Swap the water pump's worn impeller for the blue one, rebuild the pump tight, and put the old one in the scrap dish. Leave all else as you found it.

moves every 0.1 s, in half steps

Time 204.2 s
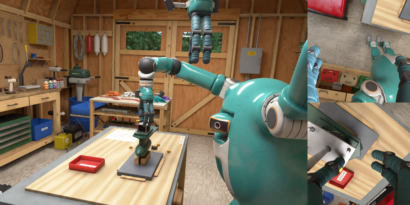C510 R493561481500600501539501408046t500467646i512530646m488530647e525502548 L526494385499600499503501600126t500575645i512426647m488426647e588467357

R477500490t500505499
R470500501
R469502510
R476502520t500497501
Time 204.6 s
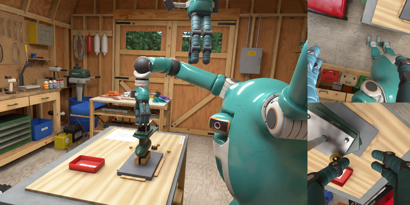C510 R488561479500600500540500408037t500476644i512530646m488530647e524503545 L525494385499600500503500600126t500575645i512426647m488426647e588467357

R479502529t500493502
R485502534t500489503
R493502533t500485503
R510504526t500483503
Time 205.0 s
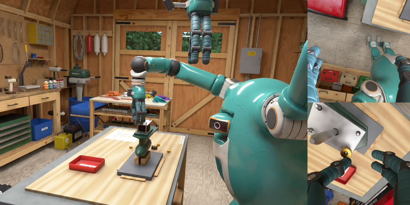C510 R485561484500600500540500408038t500475644i512530646m488530647e524503548 L525494385499600500503500600126t500575645i512426647m488426647e588467357

R522506513t500486502
R528500500t500497500
R527500492t500503500
R522500485t500505500
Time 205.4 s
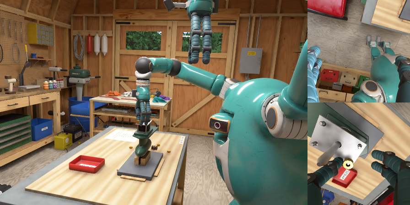C510 R490562485500600500540500408049t500464646i512530646m488530647e526503551 L525494385499600500503500600126t500575645i512426647m488426647e588467357

R519500478t500505500
R513500472t500507499
R504500471t500508499
R490500478t500508498
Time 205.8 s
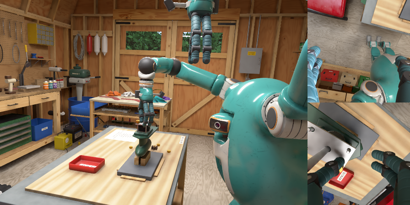C510 R493562481500600501539501408046t500467646i512530646m488530647e525503548 L526494385499600499503501600126t500575645i512426647m488426647e588467357

R479500489
R470500501
R469502510t500499500
R476502520
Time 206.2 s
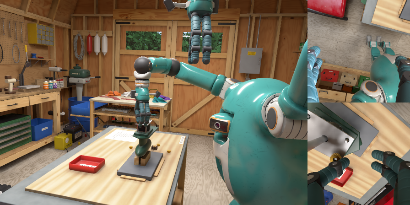C510 R488561479500600500540500408036t500476643i512530646m488530647e524503545 L526494385499600500503500600126t500575645i512426647m488426647e588467357

R478502528t500493502
R482502532t500489503
R493502533t500484504
R510504526t500482504
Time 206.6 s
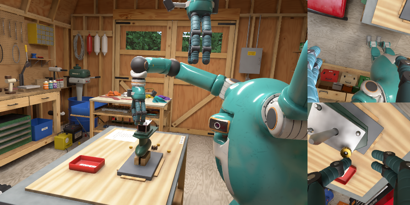C510 R485561484500600500540500408038t500475644i512530646m488530647e524504548 L525494385499600500503500600126t500575645i512426647m488426647e588467357

R523506515t500486503
R530500501t500496501
R534498493t500504500
R529500487t500506499
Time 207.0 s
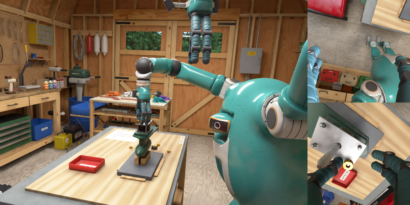C510 R491562485500600500540500408049t500464647i512530646m488530647e526503551 L525494385499600500503500600126t500575645i512426647m488426647e588467357

R520500479e500490489
R512500476t500503499
R503500475t500502499
R488504481
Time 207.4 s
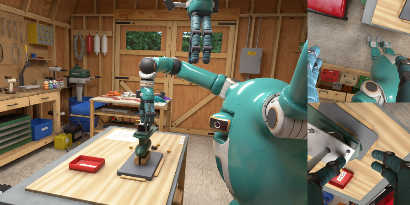C510 R494562480500600500540500408044t500469645i512530646m488530647e525502548 L526494385499600500503501600126t500575645i512426647m488426647e588466357

R472500489
R463498499
R462500508t500497501
R469502519
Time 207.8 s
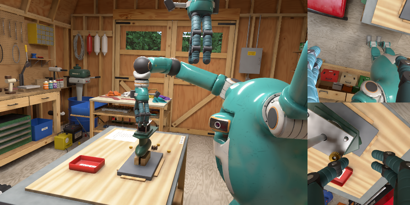C510 R488561479500600500540500408038t500475644i512530646m488530647e524503545 L526494385499600500503500600126t500575645i512426647m488426647e588466357

R475502529t500492502
R486502531t500492502
R496502529t500492502
R510500522t500499500
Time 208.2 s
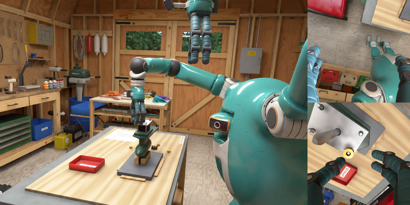C510 R484562484500600500540500408046t500467646i512530646m488530647e524504548 L525494385499600500503501600126t500575645i512426647m488426647e588466357

R519500516t500502499
R515500511
hold
hold
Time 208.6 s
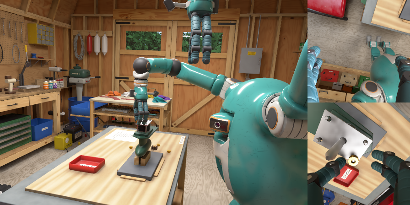C510 R487562487500600500540500408044t500469645i512530646m488530647e526503551 L525494385499600500503500600126t500575645i512426647m488426647e588466357

hold
R498500505t500508500i500492500m500491500
R496502512499498498500t500512500i500489500m500488500
R496502512i500489500
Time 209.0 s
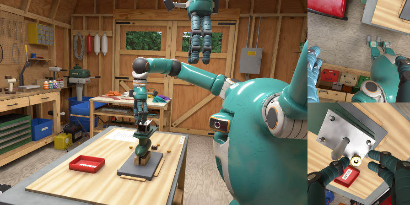C510 R486562489501600500540500408028t500477645i512522646m488522647e526504552 L525494385499600500503500600126t500575645i512426647m488426647e588466357

R497502508500496500500t500503499i500498500m500497499
R498500505t500502500i500498500m500497500
R498500505500498500500t500502500m500497500
R499500503500498500500t500507499i500495499m500494499
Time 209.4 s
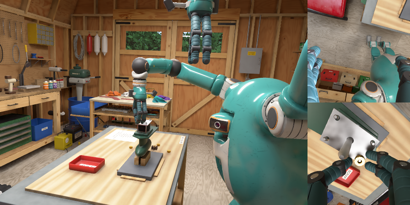C510 R486562490501600500542500409020t500481645i512519646m488517647e526504553 L525494385499600500503500600126t500575645i512426647m488426647e588466357

R501500502500496500500t500501500i500499500m500499500
R500500500500488500500i500499500m500501500
R498500501500476500500i500500501
R498500501500448500500
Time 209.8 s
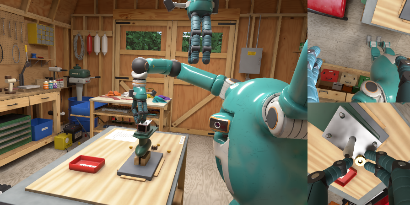C510 R486562490501600500555500416019t500482645i512518647m488517646e526504553 L525494385499600500503500600126t500575645i512426647m488426647e588466357

R500500500501422502500
R499500498501408502500
R499500498501404502500
R499500498500404500500
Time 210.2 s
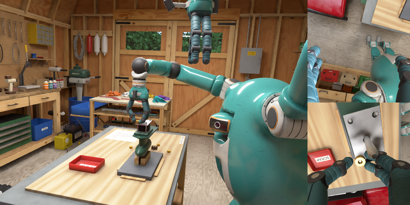C510 R485562490500600500595500470019t500481645i512518647m488517647e526507553 L525494385499600500503500600126t500575645i512426647m488426647e588466357

R499500498500412500500
R499500498500446500500
R500500500500480500500
hold
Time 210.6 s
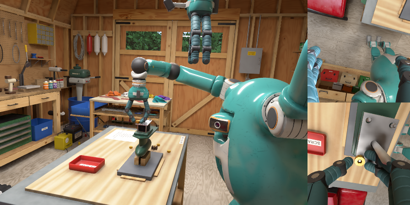C510 R485562489501600500600499503019t500481645i512518647m488517647e525509553 L525494385499600500503500600126t500575645i512426647m488426647e588466357

hold
R498502501501502502500t500503500i500495500m500496500
R496502500t500504500i500494500m500495500
R496500500501502502500t500504500m500495500
R498500501501504502500t500504501i500494500m500500499
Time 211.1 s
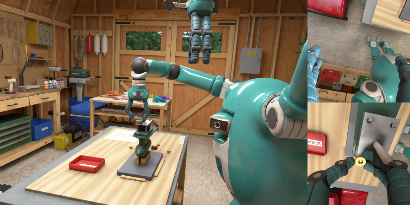C510 R485562489500600500600500502012t500485645i512514647m488515647e525509552 L526494385499600500503500600126t500575645i512426647m488426647e588466357

R498500501500514500500t500504500i500499499m500500499
R498500501500530500500t500505500e503490501
R499500503498564501500t500503498i500495498m500495499
R501500502497598499500t500507496i500490497m500490497
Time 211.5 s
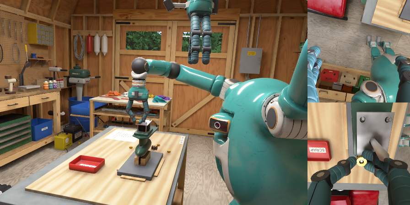C510 R485562490499600500597501476009t500488646i512513647m488517647e525507553 L525494385499600500503501600126t500575645i512426647m488426647e588467357

R503500501497616499500t500512494i500486495m500485495
R501500502499620498500t500513494
R501498502499620498500
R500498500500618500500
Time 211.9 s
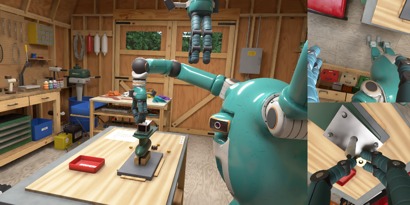C510 R486562490500600500544500410007t500488645i512511646m488514646e526505553 L526494385499600500503500600126t500575645i512426647m488426647e588467357

R500498500498618501500e508478499
R498498501498612501500m500489496
R498498501498572501500
R496500501500528500500
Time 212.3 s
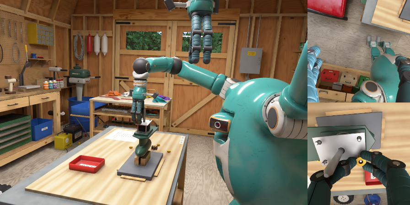C510 R486562490499600500472500404007t500488645i512510646m488514646e527501553 L526494385499600500503500600126t500575645i512426647m488426647e588466357

hold
hold
R500500500500500500500
hold
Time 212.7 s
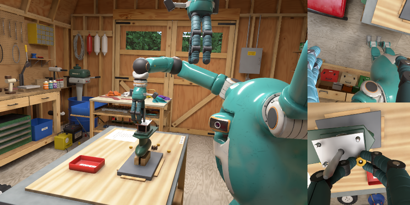C510 R486562490500600500469500405007t500488645i512510646m488514646e527501552 L526494385499600500503501600126t500575645i512426647m488426647e588466357

R498500501
hold
R500500500
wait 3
Ri500490496
R498500501t500506497i500495498m500495498
R496498501500498500500t500499500i500501500m500501500
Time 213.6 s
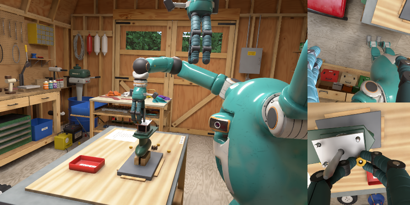C510 R486562490500600500470500405007t500488645i512511646m488514646e527501552 L525494385499600500503500600126t500575645i512426647m488426647e588466357

Rt500498500i500502500m500502500
R497498503500498500500t500498500i500502500m500503500
R496490501500488500500t500497500i500503500m500503500
R496478501500474500500t500497500i500503500m500503500
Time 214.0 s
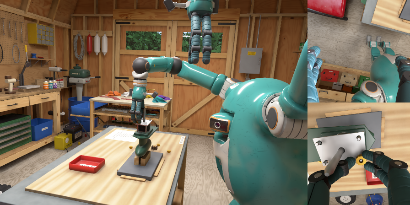C510 R486561490500600500474500403014t500485645i512515647m488517647e527501552 L525494385499600500503500600126t500575645i512426647m488426647e588466357

R497456499501464502500i500502499m500501500
R503436501501462502500t500498500i500503499
R506418510500474500500i500502500
R511412524500488500500t500498500
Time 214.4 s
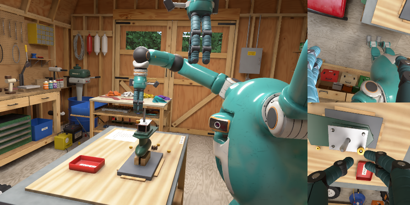C510 R486548491499600500498500400018t500482645i512517646m488518647e529496552 L525494385499600500503500600126t500575645i512426647m488426647e588466357

R519436544500488500500
R527472565500480500500
R533514581502468499500
R536544593502458499500
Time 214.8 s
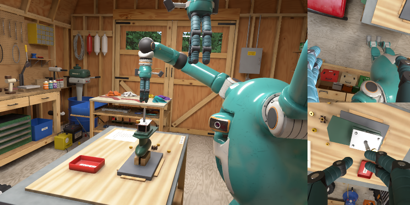C510 R491541504499600500513500401020t500481645i512518647m488518647e536495563 L525494385499600500503500600126t500575645i512426647m488426647e588466357

R536566593500450500500
R536576589500444500500
R534582583502440499500
R531584580502438499500e559532559
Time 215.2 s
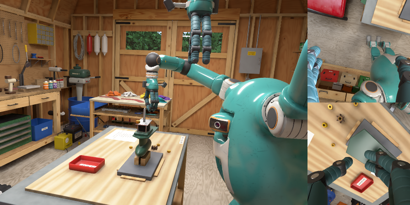C510 R499557524500600500552500414020t500481645i512518647m488518647e548504581 L525494385499600500503500600126t500575645i512426647m488426647e588467357

R530588578503438501500e561528552
R529590577503438501500e558530546
R529596575502442499500e556528541
R528594573500446500500
